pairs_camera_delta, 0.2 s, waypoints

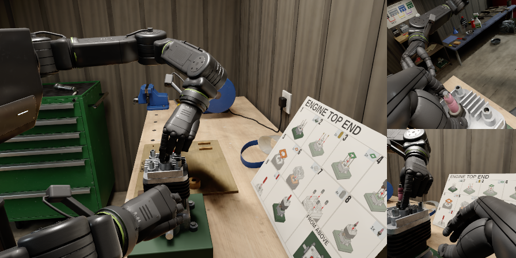R -63 130 476, -2 31 95, 85 -49 18, 11, tips 13 27 105, 18 51 105, 3 51 105, -10 52 102, -23 53 92. L -60 56 601, -31 87 39, 24 -33 91, 10, tips 14 -23 105, 13 -54 106, 5 -37 53, -8 -36 47, -18 -35 43. Base. Camera 462, -4 -94 -35

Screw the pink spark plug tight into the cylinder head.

R: position x=+0 y=+0 z=+0 index index_x=+0 index_y=+1 index_z=+0 middle middle_x=+0 middle_y=+0 middle_z=+0 ring ring_x=+0 ring_y=+0 ring_z=+0 little little_x=+0 little_y=+0 little_z=+0 | L: position x=+1 y=+0 z=+0 rotation rx=-0.2 ry=-9.2 rz=-3.9 grip=+2 thumb thumb_x=+0 thumb_y=+2 thumb_z=+0 index index_x=+0 index_y=-2 index_z=+0 middle middle_x=+0 middle_y=+0 middle_z=+0 ring ring_x=+0 ring_y=+1 ring_z=+0 little little_x=+1 little_y=+1 little_z=+1 | base forward=+0 left=+0 turn_left=+0.0
